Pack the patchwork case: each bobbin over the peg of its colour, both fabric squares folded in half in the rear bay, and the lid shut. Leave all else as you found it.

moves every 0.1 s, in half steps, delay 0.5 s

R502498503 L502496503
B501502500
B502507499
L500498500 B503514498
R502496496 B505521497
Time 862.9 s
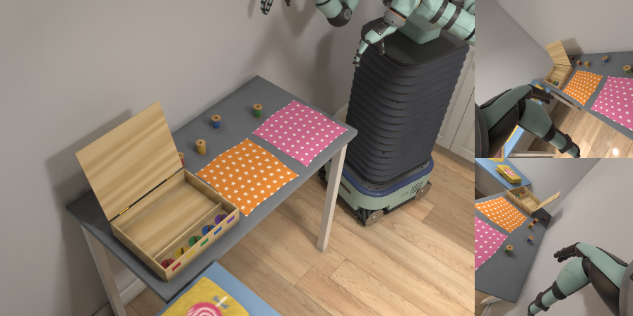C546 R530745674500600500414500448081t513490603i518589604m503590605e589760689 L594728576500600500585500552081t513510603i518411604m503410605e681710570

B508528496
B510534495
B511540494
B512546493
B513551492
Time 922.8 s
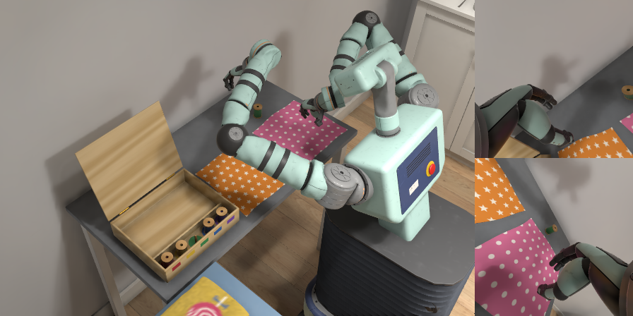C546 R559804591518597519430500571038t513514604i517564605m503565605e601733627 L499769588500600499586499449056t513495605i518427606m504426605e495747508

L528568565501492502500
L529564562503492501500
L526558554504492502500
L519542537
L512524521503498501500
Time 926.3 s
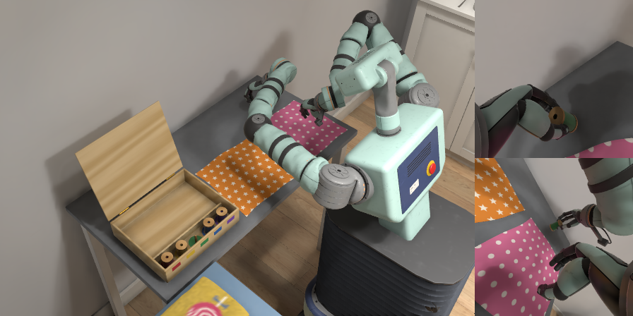C546 R559804592518597518430500571038t513514604i517564605m503565605e601733627 L512809621500600500593500464027t513482604i518443605m503443605e511769540

L468484401497492499500
L468486401497492499500
L468486401497492499500
L469486402497490499500
L469484402497490499500
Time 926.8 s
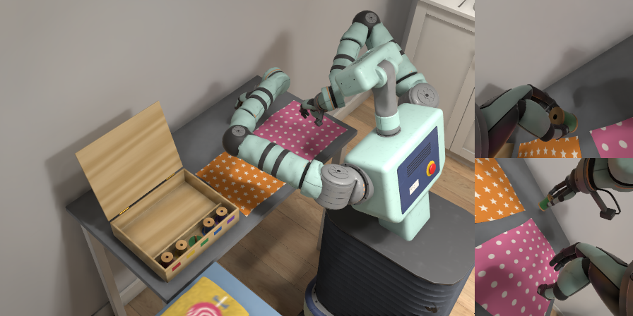C546 R559804592518597518430500571038t513514604i517564605m503565605e601733627 L504805598499600501595501469027t513482604i517443605m503444606e498764523

L468484401497492499500
L468486401497492499500e501496401
L471486401499490498500e509498403
L471486401497490499500
L471486401497492499500
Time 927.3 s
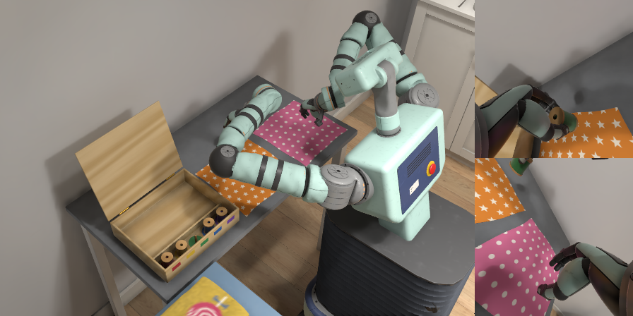C546 R559804591518597519430500571038t513514604i517564605m503565605e601733627 L494801568499600501597501478027t513482604i517443605m503444606e489757492

L471486401497492499500
L471488401497490499500
L471490401498490501500
L471492401498490501500
L471496401499490498500
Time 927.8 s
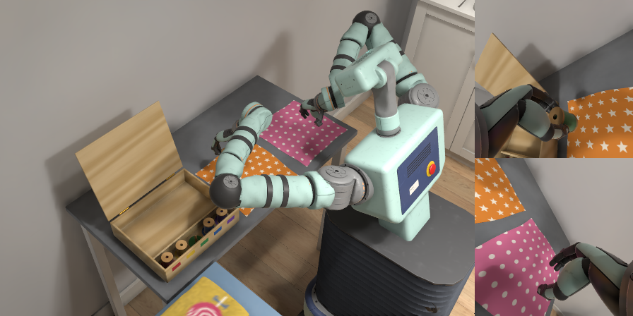C546 R559804591518597519430500571038t513514604i517564605m503565605e601733627 L485798540500600501599500485027t513482604i517443605m503444606e494754462

L470498404500490500500
L470502404498490501500
L470506404498492501500
L470512407498492501500
L470516416500490500500e545496474
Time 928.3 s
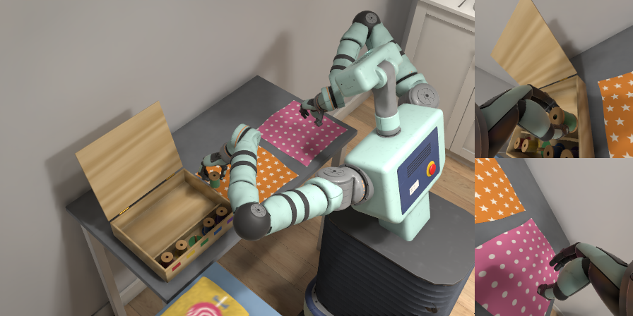C546 R559804591518597519430500571038t513514604i517564605m503565605e602733627 L477796512500600501600500494027t513482604i517443605m503444606e512748436

L476516431500492500500e528502481
L485510453
L493504476498498501500
L498500492
hold
